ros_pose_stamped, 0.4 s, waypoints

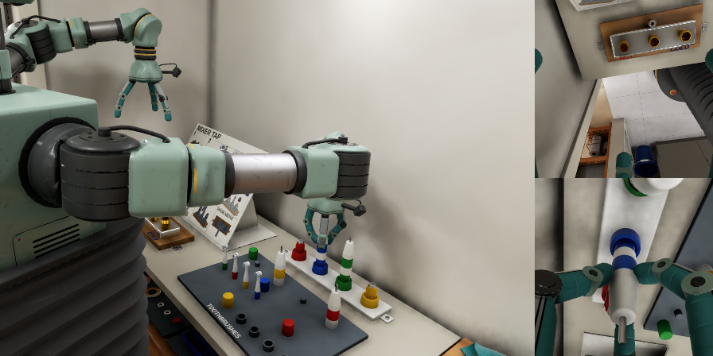R 603 -302 98, 2 0 -100, -79 62 -2, 17, tips 0 -18 144, 15 9 144, -12 8 143. L 573 273 339, 0 0 -100, 0 -100 0, 142, tips 0 82 147, 71 -41 147, -71 -41 147. Base. Camera -285 -644 593, 81 47 -34, 52 -85 7
right_pose: {position: {x: 0.6027, y: -0.3024, z: 0.0978}, orientation: {x: -0.438, y: 0.899, z: -0.005, w: 0.009}}
right_gripper: {position: 0.0174}
right_thumb: {thumb_x: 0.0000, thumb_y: -0.0176, thumb_z: 0.1440}
right_index: {index_x: 0.0153, index_y: 0.0089, index_z: 0.1436}
right_middle: {middle_x: -0.0124, middle_y: 0.0081, middle_z: 0.1435}
left_pose: {position: {x: 0.5732, y: 0.2731, z: 0.3390}, orientation: {x: 1.000, y: 0.000, z: 0.000, w: 0.001}}
left_gripper: {position: 0.1421}
left_thumb: {thumb_x: 0.0000, thumb_y: 0.0820, thumb_z: 0.1466}
left_index: {index_x: 0.0711, index_y: -0.0410, index_z: 0.1465}
left_middle: {middle_x: -0.0711, middle_y: -0.0410, middle_z: 0.1465}
base: {forward: 0.0000, left: 0.0000, turn_left: 0.000}

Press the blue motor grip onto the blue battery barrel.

right_pose: {position: {x: 0.6016, y: -0.3030, z: 0.0886}, orientation: {x: -0.439, y: 0.898, z: -0.002, w: 0.003}}
right_gripper: {position: 0.0310}
right_thumb: {thumb_x: 0.0000, thumb_y: 0.0151, thumb_z: 0.1213}
right_index: {index_x: -0.0234, index_y: -0.0142, index_z: 0.1068}
right_middle: {middle_x: 0.0251, middle_y: -0.0141, middle_z: 0.1059}
left_pose: {position: {x: 0.5757, y: 0.2722, z: 0.3376}, orientation: {x: 1.000, y: 0.000, z: -0.001, w: 0.001}}
base: {forward: 0.0002, left: 0.0002, turn_left: 0.000}
